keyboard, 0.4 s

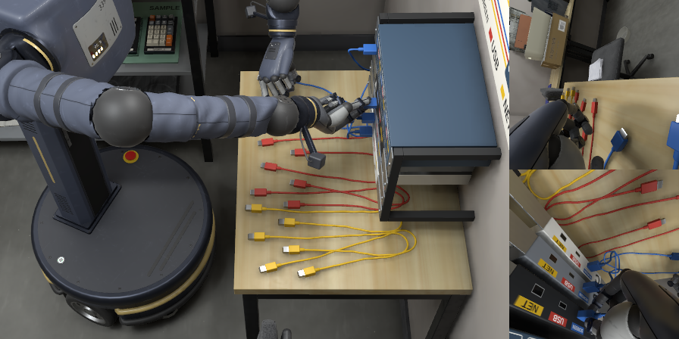R 184 1202 940, 89 -3 46, -9 97 23, 0, tips 13 40 123, 16 59 125, 6 46 63, -10 42 56, -22 42 51. L 36 1349 1078, 41 86 -30, 59 0 81, 19, tips 17 -23 106, 17 -70 107, 6 -44 74, -10 -41 66, -21 -39 59. Camera 1394, -2 84 55, 100 3 0

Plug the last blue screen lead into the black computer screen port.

R> d5 s1
